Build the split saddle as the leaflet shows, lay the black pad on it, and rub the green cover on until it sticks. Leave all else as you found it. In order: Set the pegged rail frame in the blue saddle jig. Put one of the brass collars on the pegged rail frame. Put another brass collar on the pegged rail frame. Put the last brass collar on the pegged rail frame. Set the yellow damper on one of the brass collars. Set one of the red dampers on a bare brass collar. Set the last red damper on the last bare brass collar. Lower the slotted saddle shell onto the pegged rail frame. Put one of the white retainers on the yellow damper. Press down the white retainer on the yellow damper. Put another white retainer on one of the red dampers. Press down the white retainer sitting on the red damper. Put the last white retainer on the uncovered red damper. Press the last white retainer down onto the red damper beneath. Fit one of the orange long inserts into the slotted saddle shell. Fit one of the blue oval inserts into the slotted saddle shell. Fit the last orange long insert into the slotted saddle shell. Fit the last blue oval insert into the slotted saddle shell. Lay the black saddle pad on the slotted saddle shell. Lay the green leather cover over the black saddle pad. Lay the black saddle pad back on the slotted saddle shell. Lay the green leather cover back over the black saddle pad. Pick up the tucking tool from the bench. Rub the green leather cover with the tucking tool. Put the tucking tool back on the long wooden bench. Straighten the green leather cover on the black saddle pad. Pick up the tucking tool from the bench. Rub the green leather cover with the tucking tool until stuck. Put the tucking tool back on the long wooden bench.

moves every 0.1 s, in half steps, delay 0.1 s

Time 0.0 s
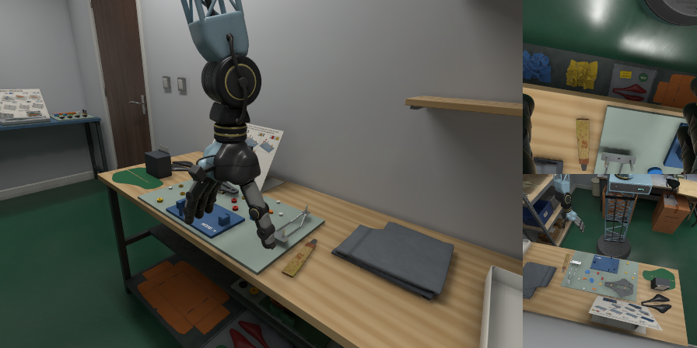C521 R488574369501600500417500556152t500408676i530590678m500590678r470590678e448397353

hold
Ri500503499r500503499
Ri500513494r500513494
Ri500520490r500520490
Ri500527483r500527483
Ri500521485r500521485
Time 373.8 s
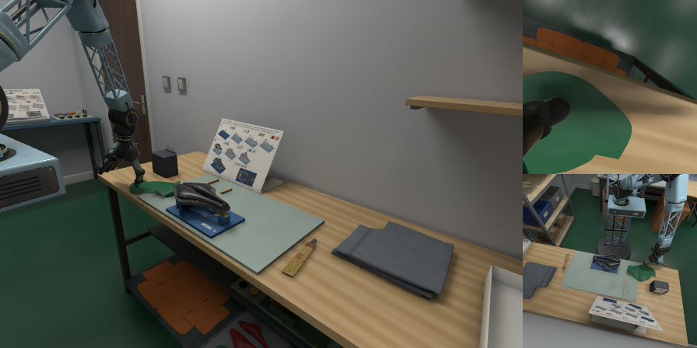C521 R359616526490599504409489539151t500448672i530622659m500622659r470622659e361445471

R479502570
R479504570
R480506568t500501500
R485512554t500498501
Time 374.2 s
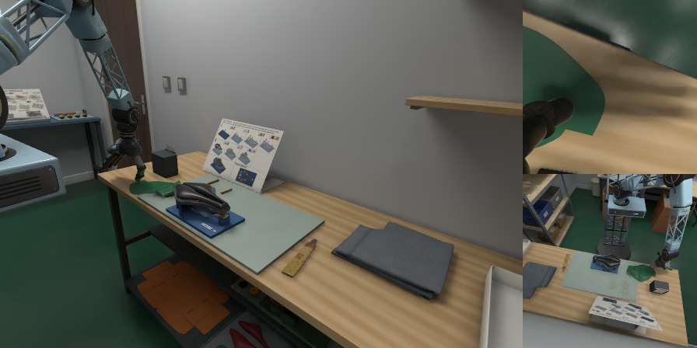C521 R354617542490599504408490539148t500451672i530622659m500622659r470622659e356452476

R491524532t500497501
R496526514t500497501
R501524503
R500514500
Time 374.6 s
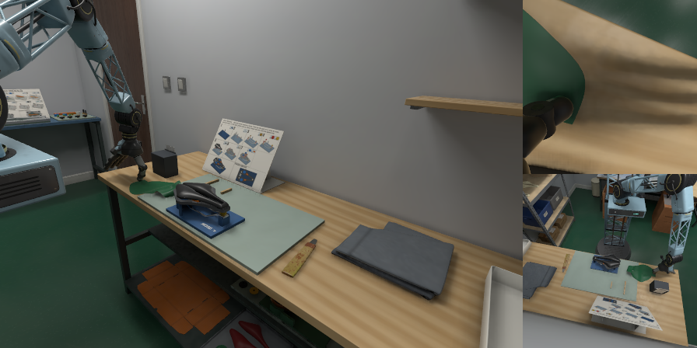C521 R352621548490599504408489539150t500449673i530622659m500622659r470622659e355458479

hold
hold
hold
R498506496
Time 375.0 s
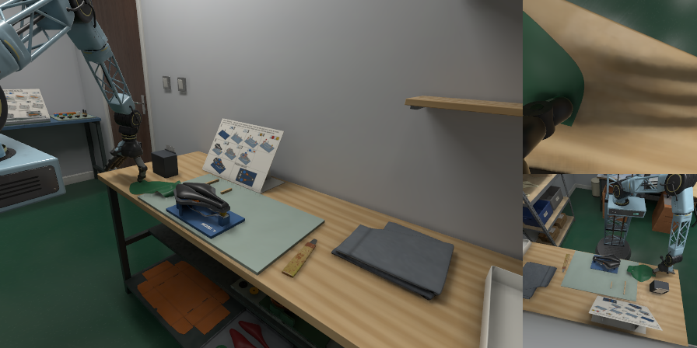C521 R352622548491600504408490539150t500449673i530622659m500622659r470622659e354458479

R495506492501496503500
R492506486501494503500e503498499
R488506481501492503500
R485506479501492503500
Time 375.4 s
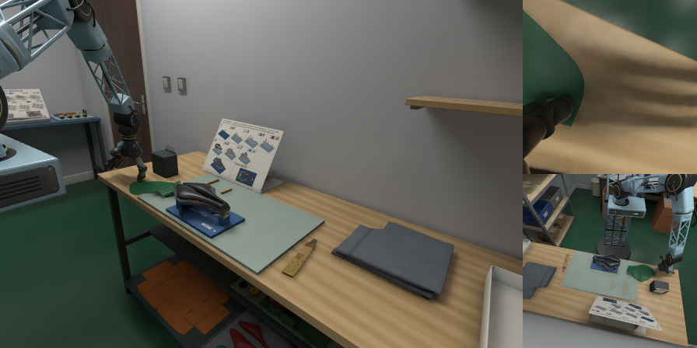C521 R352622547491600504407490536150t500449673i530622659m500622659r470622659e353457479

R488506478501494503500
R490506482501494503500
R491506487
R494506491498498503500
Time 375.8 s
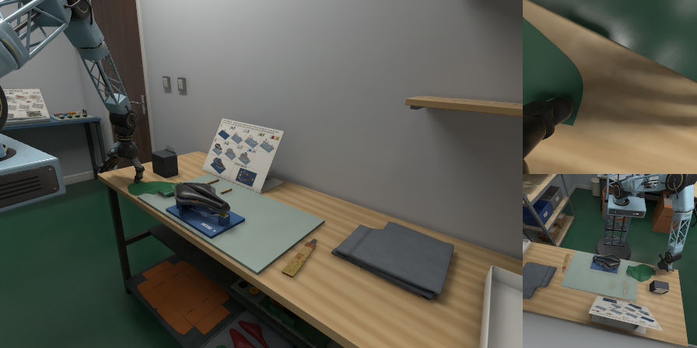C521 R349622543491600504405490531150t500449673i530622659m500622659r470622659e353455478

hold
hold
R500502496
R502486497
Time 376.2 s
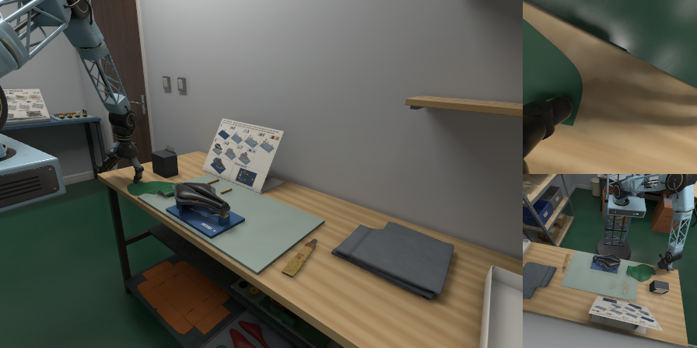C521 R349622543491600503405490530150t500448673i530622659m500622659r470622659e353456478

R510470499
R536468506
R561482515
R575496519
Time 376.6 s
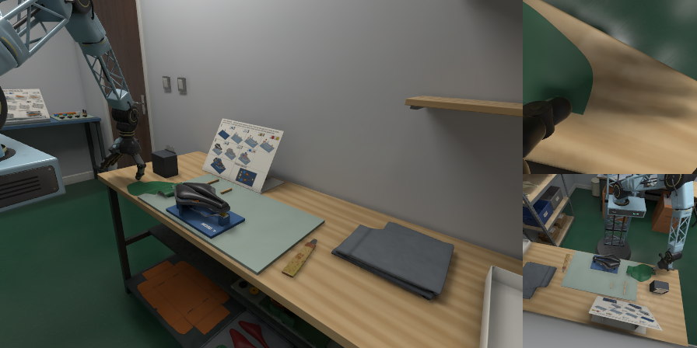C521 R356616544490599503405490530151t500448674i530622659m500622659r470622659e359452476

R572506517
R551518513
R529528507
R511528502
